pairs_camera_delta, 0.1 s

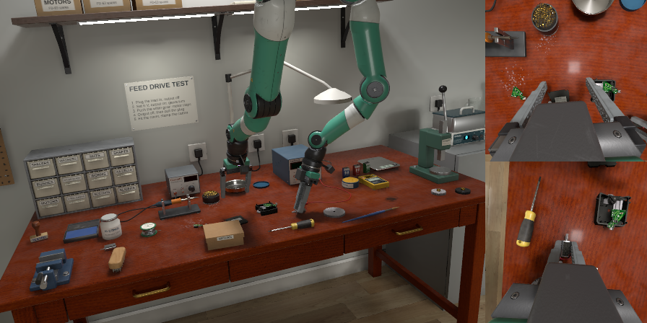R 193 159 1387, -25 95 18, -31 -26 91, 19. L -26 107 1427, -5 82 57, 92 -19 35, 80. Base. Camera 601, -8 -95 -29

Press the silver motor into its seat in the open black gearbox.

R: position x=-27 y=-22 z=+5 rotation rx=+0.0 ry=+0.5 rz=+0.1 grip=-5 | L: position x=+0 y=+0 z=+0 rotation rx=+0.0 ry=+0.0 rz=+0.1
